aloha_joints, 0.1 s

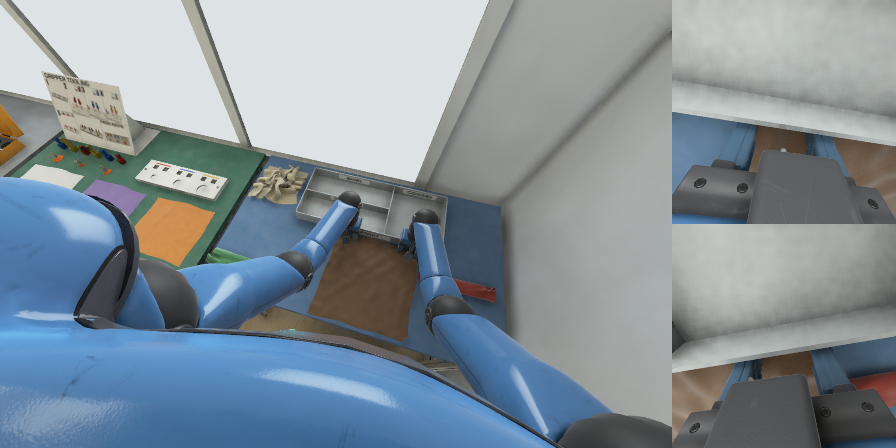R joints -11 25 54 0 -78 11, 561 -123 14, 1 0 -100, 0 -100 0, 54. L joints -12 25 54 0 -78 12, 558 117 14, 0 0 -100, 0 -100 0, 54. Torso joints 806. Base. Camera 93 20 896, 49 15 -86, 29 -96 0
[-0.203, 0.429, 0.944, 0.000, -1.370, 0.205, 0.57, -0.191, 0.432, 0.937, -0.001, -1.363, 0.194, 0.57, 0.806, 0.000, 0.000, 0.000]

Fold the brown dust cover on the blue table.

[-0.203, 0.439, 0.915, 0.001, -1.353, 0.204, 0.57, -0.190, 0.438, 0.911, 0.000, -1.345, 0.192, 0.57, 0.806, 0.000, 0.000, 0.000]
